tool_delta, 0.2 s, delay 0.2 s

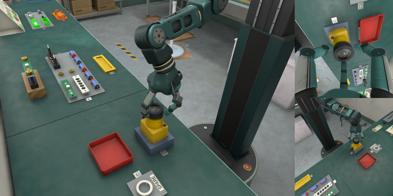R 28 478 555, -21 98 4, -96 -21 19, 65, tips 0 -41 152, 35 20 153, -35 20 153. Base. Camera 636, 0 62 79, 100 -1 0

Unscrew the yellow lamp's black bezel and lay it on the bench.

R500500500500483577501t500501500i499500500m500500500 B500500500
